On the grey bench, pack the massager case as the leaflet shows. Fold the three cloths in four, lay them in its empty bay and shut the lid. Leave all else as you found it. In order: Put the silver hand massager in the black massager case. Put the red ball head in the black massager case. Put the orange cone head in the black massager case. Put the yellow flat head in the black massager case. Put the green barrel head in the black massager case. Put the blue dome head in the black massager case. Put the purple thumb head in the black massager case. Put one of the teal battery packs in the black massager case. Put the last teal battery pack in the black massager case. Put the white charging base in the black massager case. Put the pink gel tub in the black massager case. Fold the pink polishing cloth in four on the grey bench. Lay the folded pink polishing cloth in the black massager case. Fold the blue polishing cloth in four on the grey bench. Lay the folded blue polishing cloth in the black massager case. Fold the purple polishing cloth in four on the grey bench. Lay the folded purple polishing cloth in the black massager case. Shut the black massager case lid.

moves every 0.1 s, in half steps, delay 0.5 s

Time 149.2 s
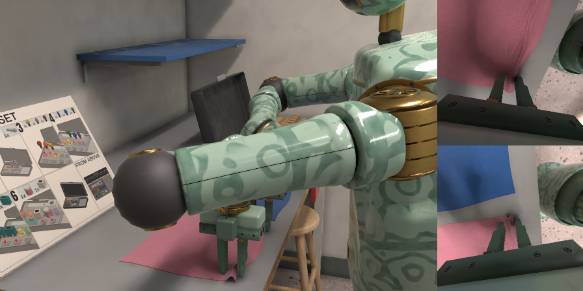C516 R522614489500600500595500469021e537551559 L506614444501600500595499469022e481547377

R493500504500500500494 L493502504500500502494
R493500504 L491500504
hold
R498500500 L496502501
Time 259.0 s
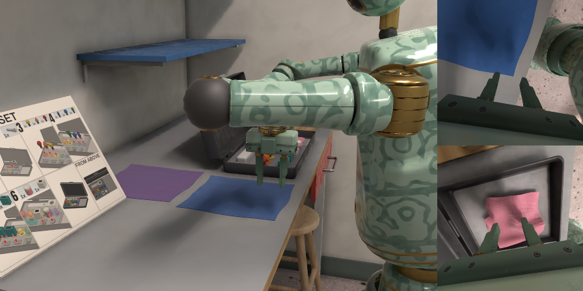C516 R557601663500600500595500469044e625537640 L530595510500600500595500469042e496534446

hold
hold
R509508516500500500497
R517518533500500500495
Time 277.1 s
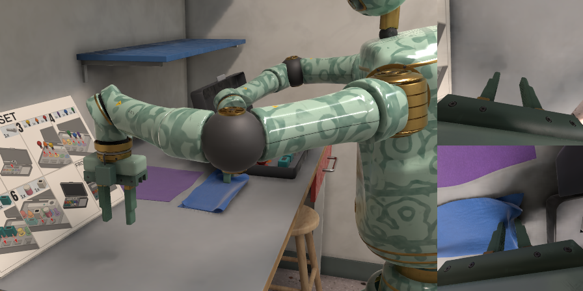C516 R506614567498600494531507595022e558543619 L451594461500600500595500469041e505542413

R498504492496498503493
R498504492498498500495
hold
R501504494498500500500
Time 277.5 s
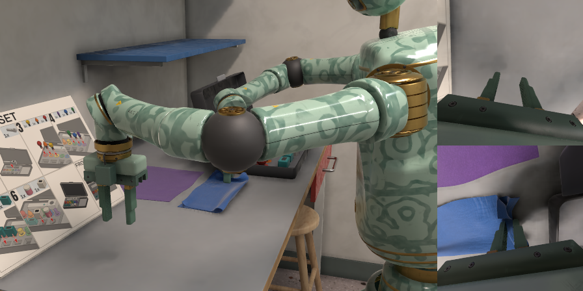C516 R505614566497600492532509594014e558543619 L451594461500600500595500469041e505542413

hold
hold
hold
hold
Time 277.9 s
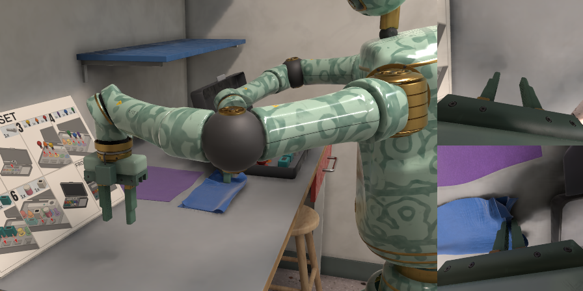C516 R505614565497600491531510595008e558543619 L451594461500600500595500469041e505542413

R498488492500500500500
R497472486502500500500
R495462483504500499500
R496462480504500497500
R494464479505500497500
R493466475506500499500
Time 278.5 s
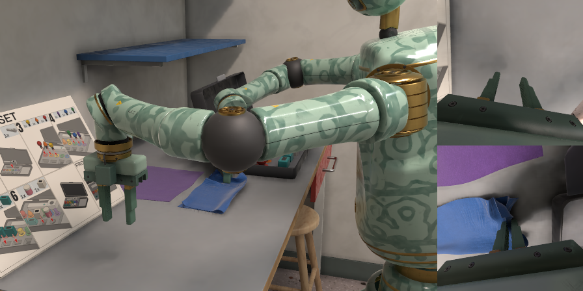C516 R505614565497599490531510594007e558543619 L451594461500600500595500469041e505542413

R490468471508500498500
R490472469508500498500
R489476467507500496500
R489478464507500496500
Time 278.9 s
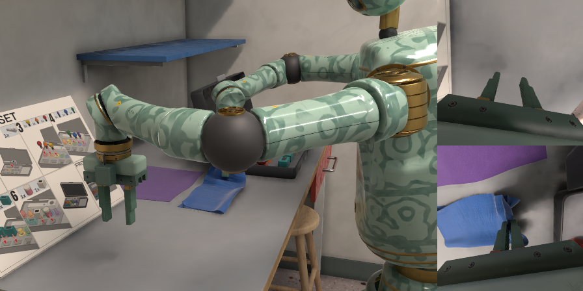C516 R504606561498600493531508595006e554538615 L451594461500600500595500469041e505542413

R488482462510500498500
R488484462510500498500
R488490460510500498500
R488494460510500498500
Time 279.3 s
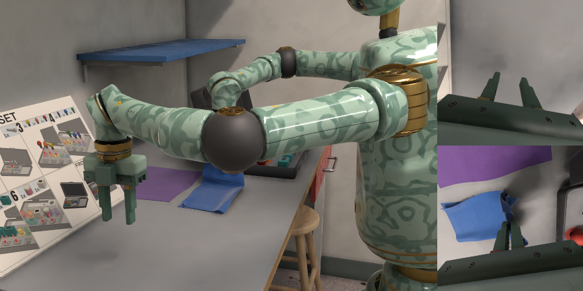C516 R502600554499600498531502595006e548533608 L451594461500600500595500469041e505542413

R488498460510500498500
R486502460508500498500
R488508462508500498500
R489512465508500498500
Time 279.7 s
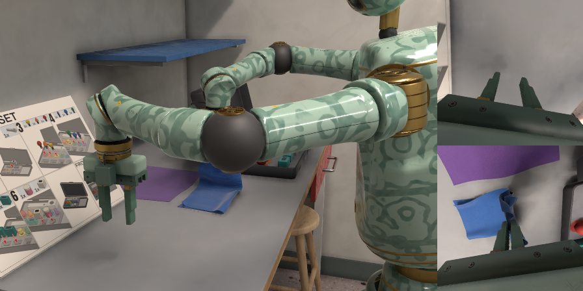C516 R499596546502600505531494595006e542530597 L451594461500600500595500469041e505542413

R489516467508500498500
R489518467508500498500
R490522469508500498500
R493524473506500499500
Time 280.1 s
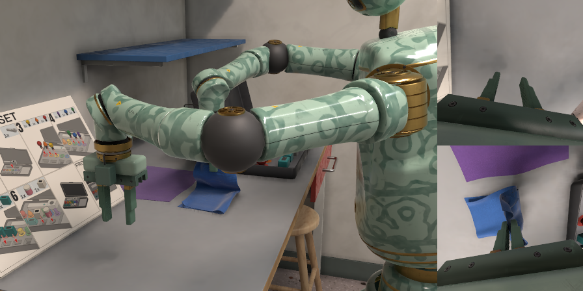C516 R496596537504599512531487594006e537529585 L451594461500600500595500469041e505542413

R493528477506500499500
R494528481
R498516488502498500500
hold
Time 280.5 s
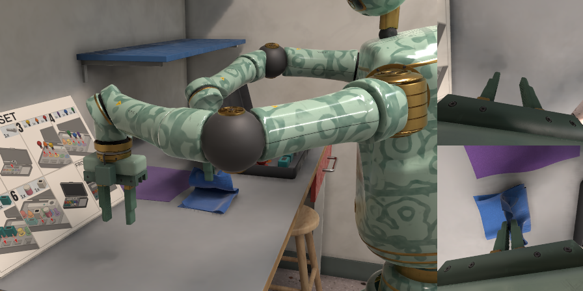C516 R493600530506598518531481593006e535531573 L451595461500600500595500469041e505542413

R502500500500500500500
hold
R500502500
R501514496502500500500
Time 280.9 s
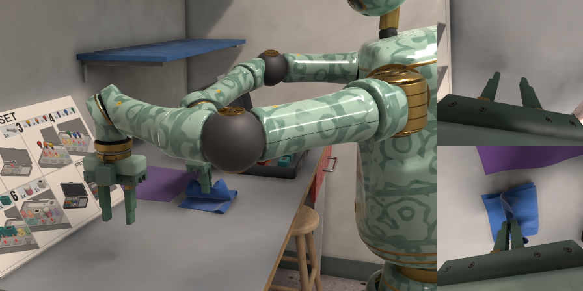C516 R492606525507597522531477592006e534535566 L451595461500600500595500469041e505542413

R500526492502500500512
R498522488
R497510486500500500515
R497502484495500503500e500514502
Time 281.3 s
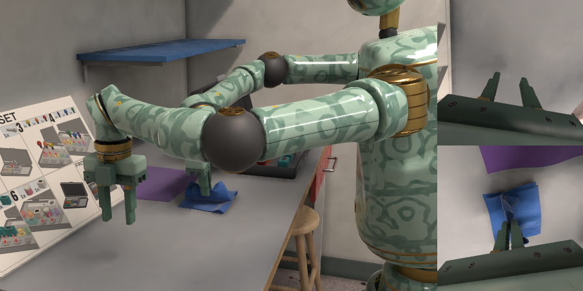C516 R492607525507597522530477592006e534535566 L451595461500600500595500469041e505542413

R496500482487500505510e500514518
R496500478481500506500
R496498470477500509503
R496496468477500509500
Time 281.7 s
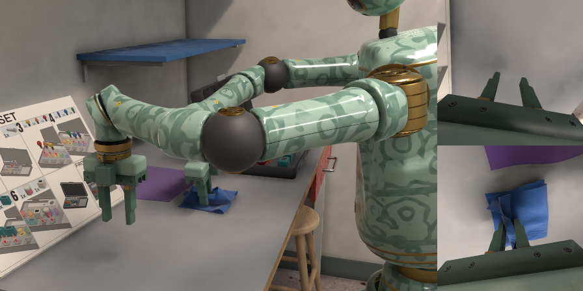C516 R491611522508597523530476592031e534538562 L451595461500600500595500469041e505542413

R496496468479500506500
R495498473483500505500
R495496476487500505500
R499496486491500504500
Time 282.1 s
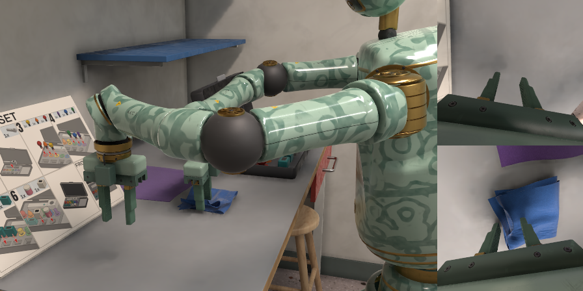C516 R490611517503599510531490594044e534541566 L451595461500600500595500469041e505542413

R501498496496500501500
hold
hold
R502478502504514499503
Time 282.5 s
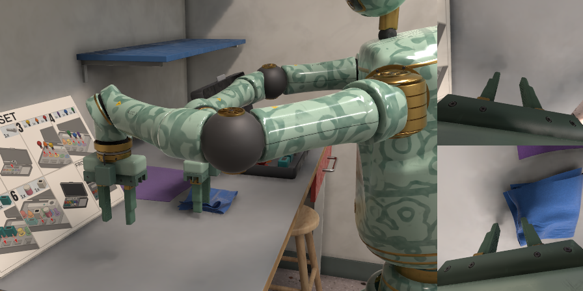C516 R489611511499600497531503595044e534543569 L451595461500600500595500469041e505542413

R505460503506528499505
R505464503506532499500
R507476503505534497500
R507484505502534498500
